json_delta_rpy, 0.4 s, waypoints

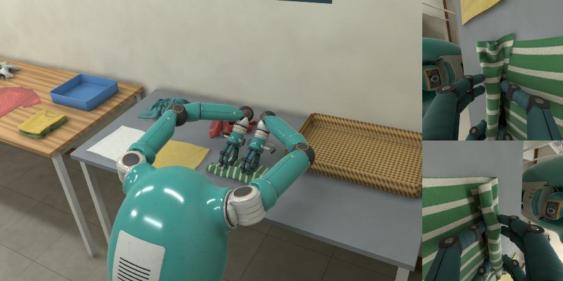R 450 -58 34, -70 10 -71, -70 7 71, 18, tips 0 -18 146, 12 15 146, -12 19 147. L 454 45 33, -69 8 -71, 71 -8 -70, 26, tips 0 22 146, 12 -21 146, -12 -20 146. Base. Camera -777 -715 1153, 69 46 -56, 50 -86 -10

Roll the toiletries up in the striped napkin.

{"right": {"position": {"x": 0.1, "y": -0.1, "z": 0.0}, "rotation": {"roll": -0.5, "pitch": -1.0, "yaw": 0.0}, "grip": 0.02, "thumb": {"thumb_x": 0.0, "thumb_y": 3.8, "thumb_z": -1.1}, "index": {"index_x": 0.0, "index_y": -1.6, "index_z": -0.4}, "middle": {"middle_x": 0.0, "middle_y": -3.0, "middle_z": -1.0}}, "left": {"position": {"x": 1.1, "y": 0.0, "z": 1.0}, "rotation": {"roll": 0.0, "pitch": -0.5, "yaw": 0.0}, "thumb": {"thumb_x": 0.0, "thumb_y": 1.0, "thumb_z": 0.0}, "index": {"index_x": 0.0, "index_y": -0.1, "index_z": -0.1}, "middle": {"middle_x": 0.0, "middle_y": -0.1, "middle_z": -0.1}}, "base": {"forward": -0.1, "left": 0.0, "turn_left": 0.0}}
